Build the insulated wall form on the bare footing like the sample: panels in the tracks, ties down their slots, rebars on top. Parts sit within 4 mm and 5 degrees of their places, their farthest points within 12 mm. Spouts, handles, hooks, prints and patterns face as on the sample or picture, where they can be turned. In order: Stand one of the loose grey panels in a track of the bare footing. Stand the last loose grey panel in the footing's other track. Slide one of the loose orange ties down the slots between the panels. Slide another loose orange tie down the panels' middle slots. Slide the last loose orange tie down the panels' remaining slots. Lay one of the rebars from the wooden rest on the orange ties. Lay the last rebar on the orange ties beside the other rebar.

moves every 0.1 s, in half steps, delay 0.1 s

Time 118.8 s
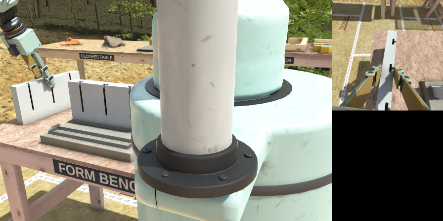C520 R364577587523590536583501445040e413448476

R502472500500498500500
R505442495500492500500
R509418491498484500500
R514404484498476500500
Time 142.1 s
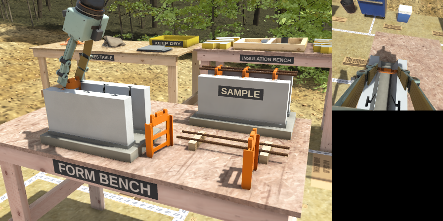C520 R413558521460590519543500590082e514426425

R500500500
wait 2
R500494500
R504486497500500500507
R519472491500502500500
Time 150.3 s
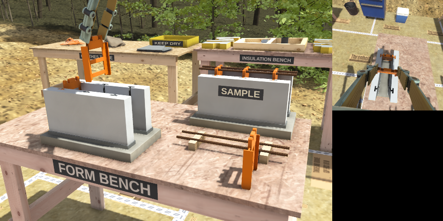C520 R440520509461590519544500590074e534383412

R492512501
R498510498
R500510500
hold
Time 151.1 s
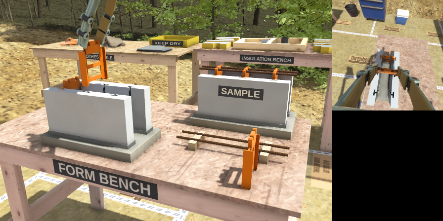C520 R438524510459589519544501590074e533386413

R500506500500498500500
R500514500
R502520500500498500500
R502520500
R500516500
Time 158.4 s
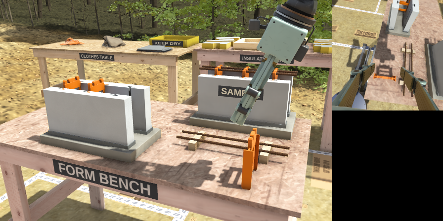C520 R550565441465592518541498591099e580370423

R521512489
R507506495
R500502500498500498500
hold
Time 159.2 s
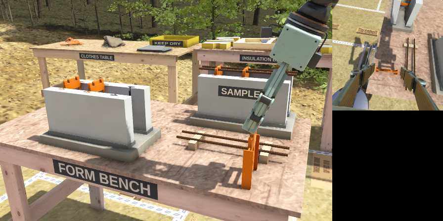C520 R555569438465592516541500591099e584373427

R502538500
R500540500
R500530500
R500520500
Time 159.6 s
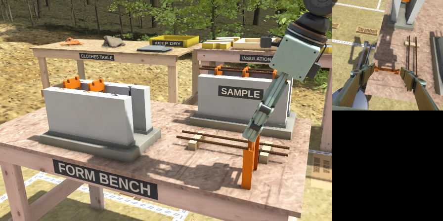C520 R555575438465592516541500591099e583379432

hold
hold
R500500498
R500500498498498500464
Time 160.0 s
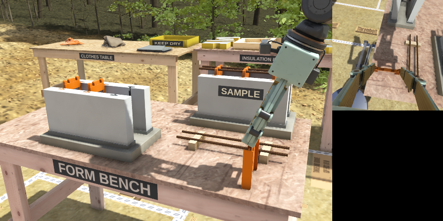C520 R555578438465592516541500591099e582382434

hold
R500500502500500500500
R500500500
hold
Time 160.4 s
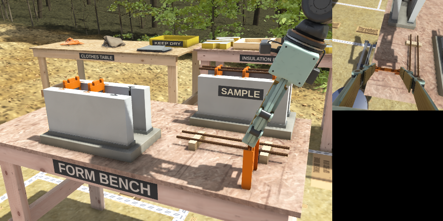C520 R555578438465592515540500592094e583382434

hold
hold
hold
hold
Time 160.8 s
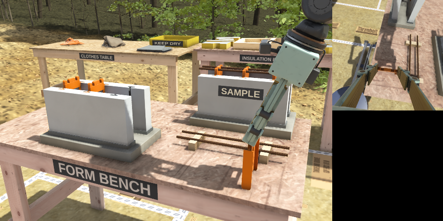C520 R555578438465592515540500592074e582382434

hold
R500490500
R496474503
R482446513
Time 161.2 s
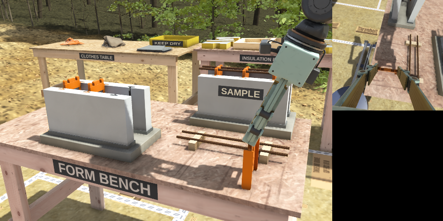C520 R555577438465592516540500592074e583382434

R465424523
R446416534
R435418543
R430424546500500500500
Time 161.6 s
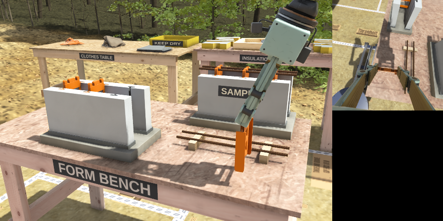C520 R548564442465593515540500591074e580368421

R430426546
R433432543
R439438541
R441438538503502504500
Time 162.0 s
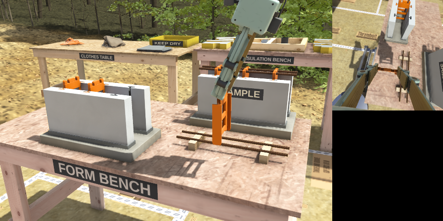C520 R534549452467593515540500592074e575357408

R442438536
R443440538
R443440538
R441440538
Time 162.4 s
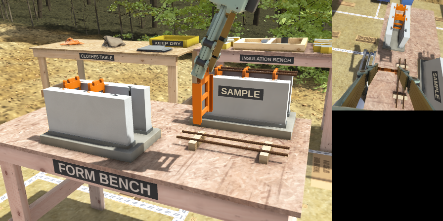C520 R522537459466593516541500591074e572352400

R437436541
R430436546500502502500
R421442553
R411458559
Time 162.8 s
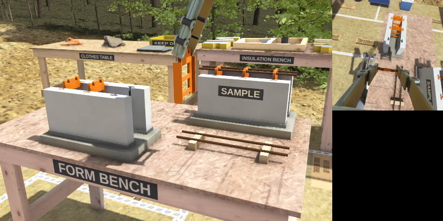C520 R510524467466593515541500591074e569349394

R405476559
R402492562
R402496562
R402500562
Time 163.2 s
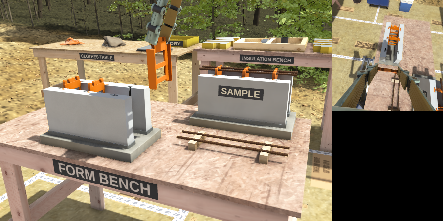C520 R491519480467593514542501591074e560354397

R403500560505502505500
R409502557
R422506549
R438516537
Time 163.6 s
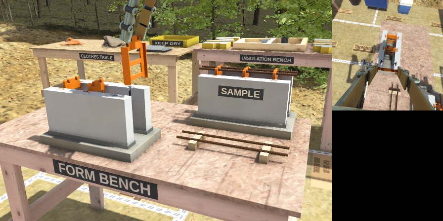C520 R472519492468593515542500591074e550364404

R457522524503502504500
R476518515
R491510505
R498508500
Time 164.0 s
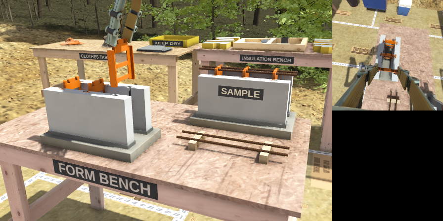C520 R462522498467593516543500590074e544372408

R500508500500500502500
hold
hold
hold
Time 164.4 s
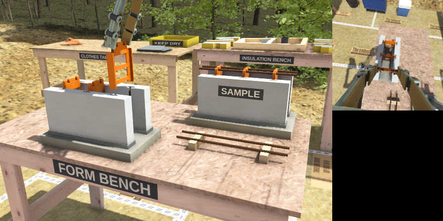C520 R462524499466593516543500590074e543372408

R500500500
R500502498
R502506498
R502514498500500502500
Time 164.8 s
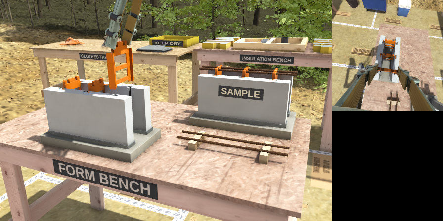C520 R462524498466593516543500590074e543372408

R502518498
R502520498
R502518500
R500516500
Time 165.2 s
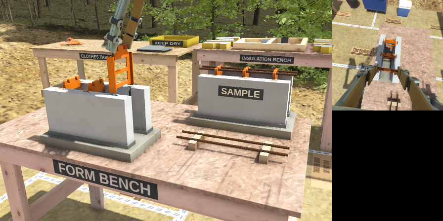C520 R462527498465592516543500590074e543373409

R500512500
hold
R500504500
hold
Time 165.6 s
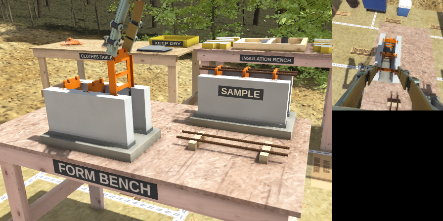C520 R462529498465592517543500590074e543375410

hold
hold
R500510498
R500520498
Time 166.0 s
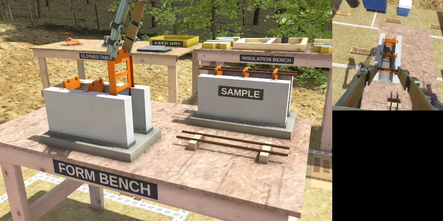C520 R462530498465592516543500590074e542375410

R500534500
R500542500
R500550500
R500554498
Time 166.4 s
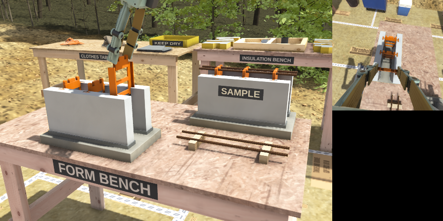C520 R462536498465592516543500590074e541377412

R500556500
R500556500
R500554500
R500556500
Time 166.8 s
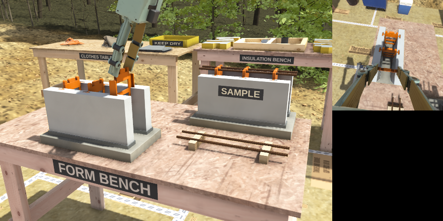C520 R462546498465592516543500590074e539383416

R500548500
R500542500
R500530498
R500522500
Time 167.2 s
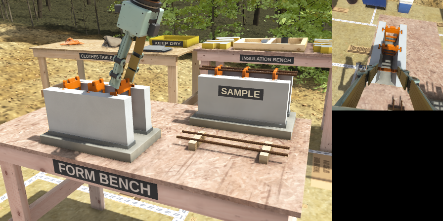C520 R462555498465592516543500590074e537389419

R500514500
R500510500
hold
hold
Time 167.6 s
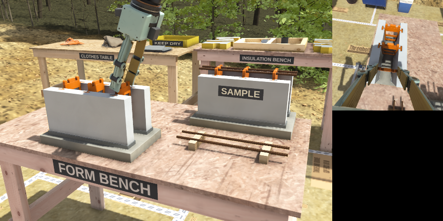C520 R462557498465592516543500590074e536391420

R500500500
hold
hold
hold
R500500500500500500517
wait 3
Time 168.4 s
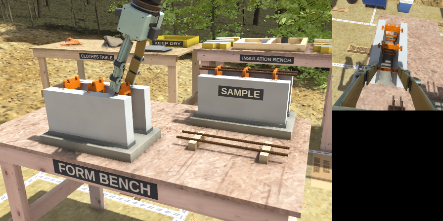C520 R462557498465592516543500590087e536391420

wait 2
R500498500
R502490500
R512478496
R531466492
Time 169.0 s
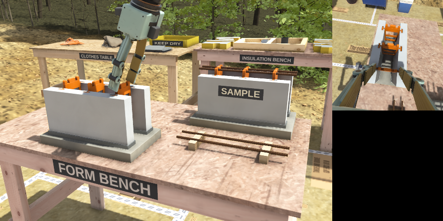C520 R463556498465592516543500590091e536390420

R559464486500500500460
R588476478500500500460
R605492471498500500460
R613502470498500498460
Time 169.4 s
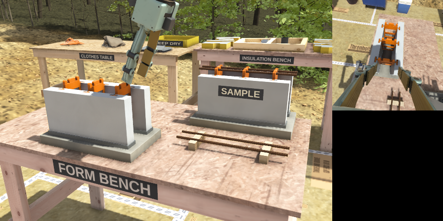C520 R476550494464592517543499590075e543381417

R613508470498500498462
R613520468
R609536471
R599556472
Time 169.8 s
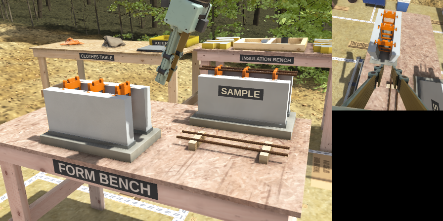C520 R499552489464592518543499590030e556374418

R591570473
R587576474
R585576474
R585578474
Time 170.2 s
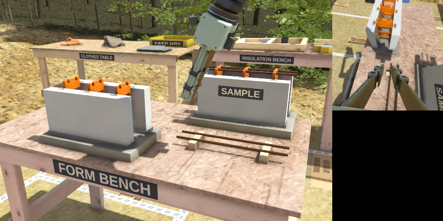C520 R518565484464592517543500590030e564378425

R588578476
R590578476
R588578476
R588578476
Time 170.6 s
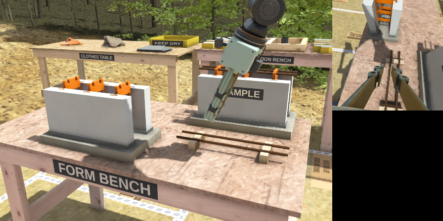C520 R536581479464592517543500590030e573388436

R584572476
R572562482
R555548486
R533528491
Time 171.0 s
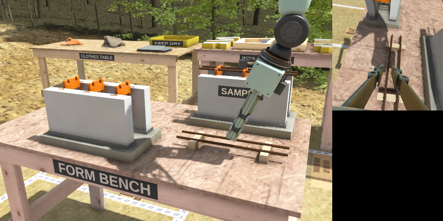C520 R552596475464592517543500590030e584400446

R516512498
hold
R502502500
hold
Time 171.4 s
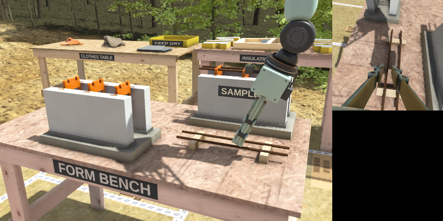C520 R555598474465592517543500590030e587403449

hold
R498510500500498498500
R498522500
R500534500
R502534500
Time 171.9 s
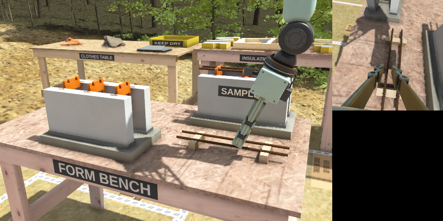C520 R555600474465592516542500591030e586405449

R500526500
R500518500
R500508500
hold
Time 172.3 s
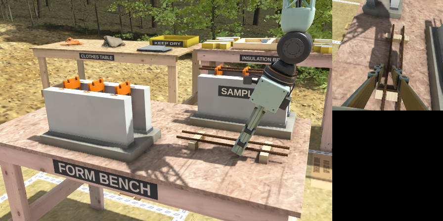C520 R555606474465592516542500591030e586410452

hold
R500500500500500500470
hold
hold
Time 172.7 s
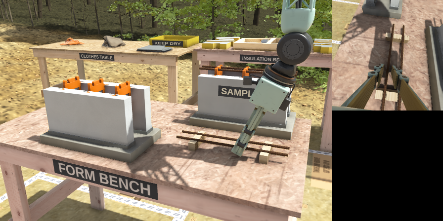C520 R555606474465592516542500591030e586411452

hold
hold
hold
hold
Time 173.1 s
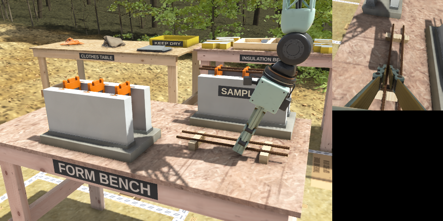C520 R555606474465592516542500591008e586411452

hold
hold
hold
hold
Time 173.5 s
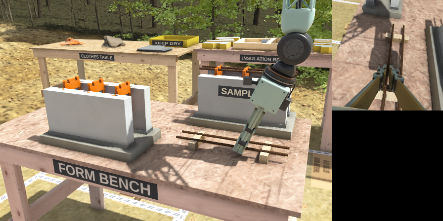C520 R555606474465592516542500591007e586411452

hold
hold
R500488500
R500472500
